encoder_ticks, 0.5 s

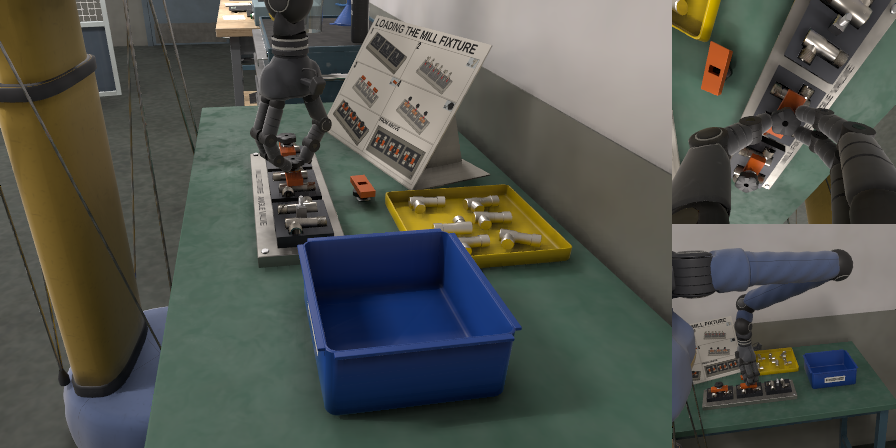R joints 82 61 -119 133 -64 -27 -57, 428 -326 93, 0 0 -100, -83 -56 0, 28, tips 0 -27 176, 15 24 177, -15 24 177. Torso joints 931. Base. Camera 485 -1255 456, 2 88 -47, 100 -2 0
2977,2745,689,3567,1317,1736,1400,28,0,-27,176,15,24,177,-15,24,177,931,0,0,2048

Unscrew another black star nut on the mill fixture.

2993,2741,668,3566,1328,1736,768,14,0,-10,170,15,11,173,-15,14,174,932,0,0,2048
